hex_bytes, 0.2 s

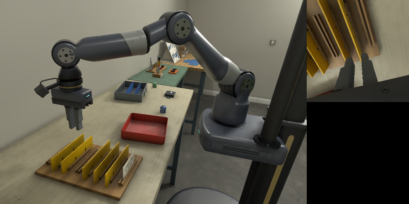R -222 316 555, 5 100 1, -95 4 31, 15. Base. Camera 421, 3 37 93, 100 -8 0

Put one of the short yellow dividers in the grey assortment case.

9B87F58637A082F7D2DCA800800800
